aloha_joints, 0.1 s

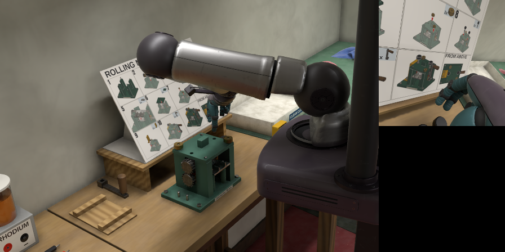R joints -19 77 -64 114 -39 -35 110, 483 -295 147, 15 -8 -99, 54 -83 15, 41, tips 15 19 125, 24 75 125, 6 75 125, -10 40 66, -22 39 59. Torso joints 859. Camera -195 950 798, 48 -77 -42, -86 -50 -6
[-0.337, 1.351, -1.118, 1.985, -0.689, -0.612, 1.920, 0.43, 0.015, 0.019, 0.125, 0.024, 0.075, 0.125, 0.006, 0.075, 0.125, -0.010, 0.040, 0.066, -0.022, 0.039, 0.059, 0.859]

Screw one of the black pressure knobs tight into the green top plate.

[-0.198, 1.372, -1.095, 1.877, -0.884, -0.756, 1.791, 0.43, 0.015, 0.018, 0.125, 0.024, 0.075, 0.125, 0.006, 0.075, 0.125, -0.010, 0.040, 0.065, -0.021, 0.039, 0.059, 0.859]
